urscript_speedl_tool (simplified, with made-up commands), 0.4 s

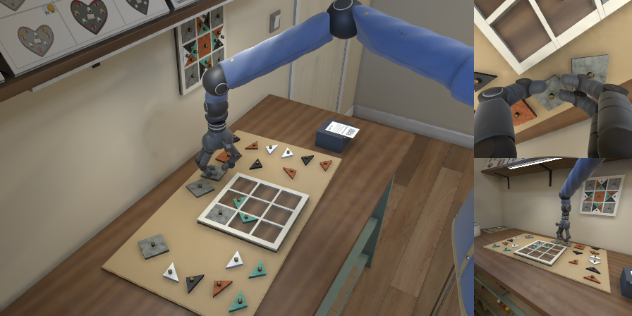R -69 950 1241, 1 100 -1, -90 0 -44, 20, tips 0 -22 159, 15 21 160, -15 20 160. Base. Camera 1004, 0 58 81, 100 1 0

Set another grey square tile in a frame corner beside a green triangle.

speedl(in_tool([-0.118, 0.006, 0.027, 0.00, 0.01, -0.15]), a=5)
rq_move(222)
set_thumb([0.000, 0.000, 0.000])
set_index([0.000, 0.000, 0.000])
set_middle([0.000, 0.000, 0.000])
set_base([0.000, 0.000, 0.000])
